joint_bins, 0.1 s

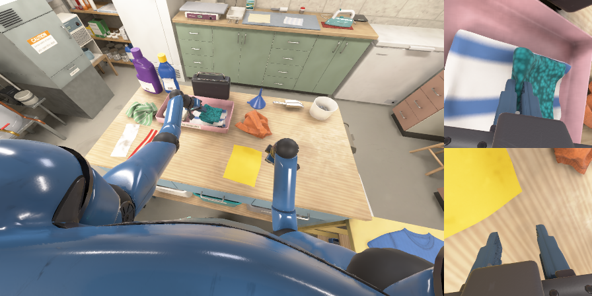R joints -12 4 123 -5 -105 -58, 498 -149 92, 39 0 -92, 85 -38 36, 48. L joints 15 46 45 34 -70 -14, 767 281 58, 48 -42 -77, 0 -88 48, 9. Torso joints 729. Base. Camera 98 15 740, 52 11 -85, 21 -98 0

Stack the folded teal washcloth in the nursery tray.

128 128 128 128 128 128 130 130 132 118 133 130 122 15 128 128 128 128
